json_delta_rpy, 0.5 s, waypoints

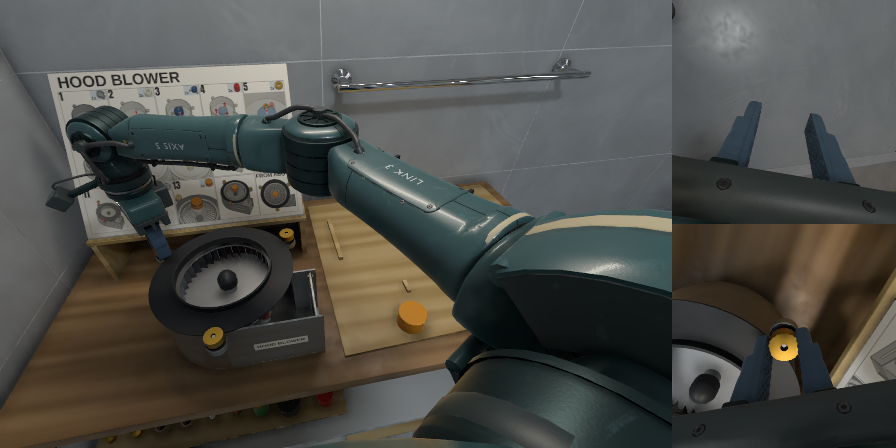R 594 -59 938, 0 1 -100, 100 9 0, 23. L -144 375 396, -42 -10 -90, -75 59 29, 41. Base. Head -40 40. Camera 95 -54 1315, 59 -49 -64, -64 -77 0

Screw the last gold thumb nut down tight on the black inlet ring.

{"right": {"position": {"x": 1.0, "y": -0.6, "z": 0.0}, "rotation": {"roll": -0.4, "pitch": 0.8, "yaw": -38.4}, "grip": 0.13}, "base": {"forward": -0.2, "left": 0.1, "turn_left": 0.0}}
